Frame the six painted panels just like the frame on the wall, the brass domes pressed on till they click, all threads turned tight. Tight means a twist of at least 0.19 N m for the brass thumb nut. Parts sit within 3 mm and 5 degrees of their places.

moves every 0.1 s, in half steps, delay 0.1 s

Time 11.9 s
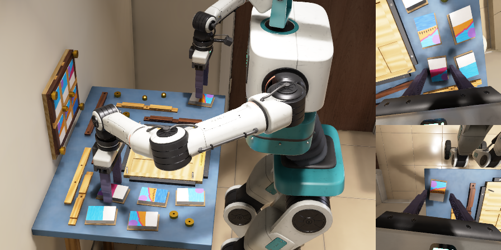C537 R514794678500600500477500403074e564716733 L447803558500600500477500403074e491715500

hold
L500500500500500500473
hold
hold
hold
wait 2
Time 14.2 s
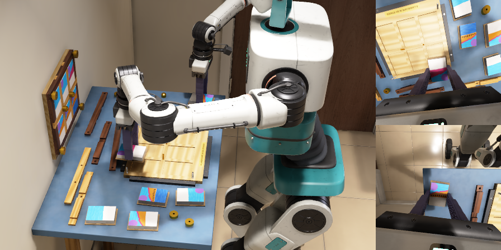C537 R514803678500600500476500403054e563718732 L460791591500600500483500401054e483710521

R501500501499500501490 L539506598501494501500
L537506597
L534508589500496500500
L527508575501496501500
L519504548503496500500
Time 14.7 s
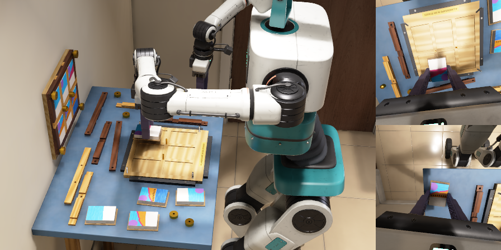C537 R514803678500600500476500403054e564718732 L470792617500600499488499401054e482712545

L509500524
L502500507
hold
L500500500
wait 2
L501506501497500500500
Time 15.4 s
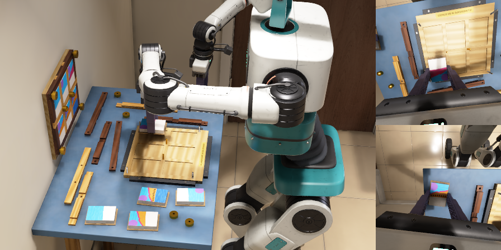C537 R514803678500600500476500403054e564718732 L473793624500600500490500401054e483713551

L503512500496500499500
L501520499496502499500
L501524499496500496500
L501524499496500496500
L501520499496500499500
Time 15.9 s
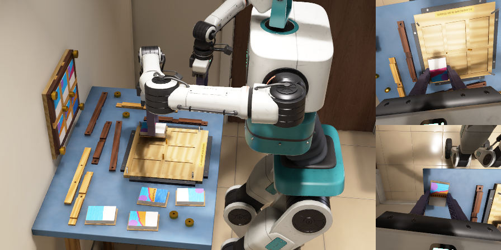C537 R514803678500600500476500403054e564718732 L473797624502600497489497401054e484715554

L501514499
L500508500
L499502504
L501500508
L500502506506500500500
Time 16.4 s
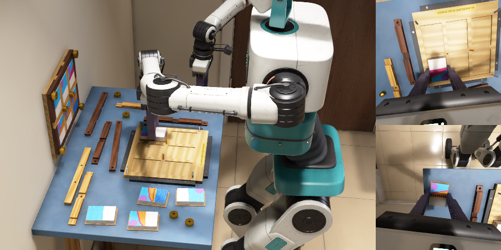C537 R514803678500600500476500403054e564718732 L473800624503600495489495401054e485717556

L499502501510500498500
L494502500
L493502499503500500500
L496502499502500504500
L499502499502500507500
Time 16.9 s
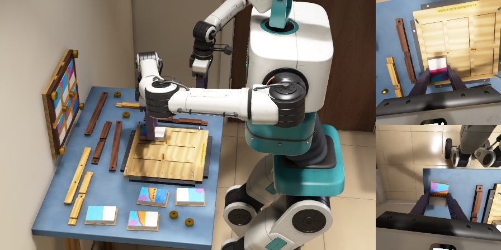C537 R514803678500600500476500403054e564718732 L473801625504600500490500401054e484718553

L499502499500500506500
L500502500
L500500503
hold
hold
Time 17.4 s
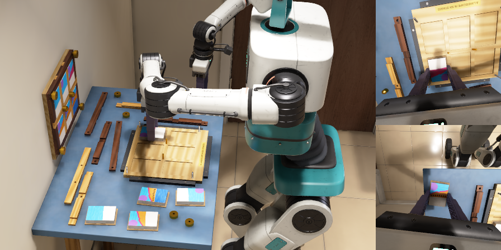C537 R514803678500600500476500403054e564718732 L473801625500600500490500401054e484717552

L500500500500500500511
hold
hold
hold
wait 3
R499492499
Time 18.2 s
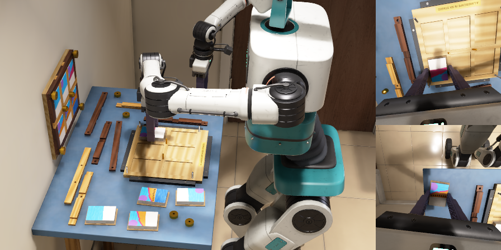C537 R514803678500600500476500403054e564718732 L473801625500600500490500401065e484717553

R499482499
R500460500
R501444499500502500500 L500498500
R499450492501510499500 L500492500
R494466479500522497500 L500482500
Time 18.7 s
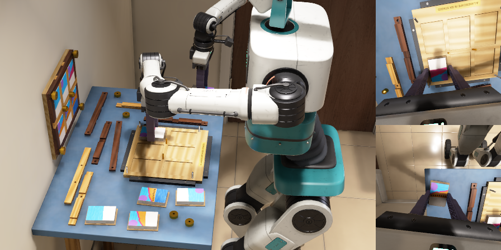C537 R514794678499600500475500403054e565716733 L473801625500600500490500401065e484717552

R489484461499544499500 L500464500
R487494443500566500500 L500452497500500500509
R484500430500578500500e421532475 L495460485
R481502425500584500500e415528470 L488476468
R481500425499586501500e418534460 L479490442
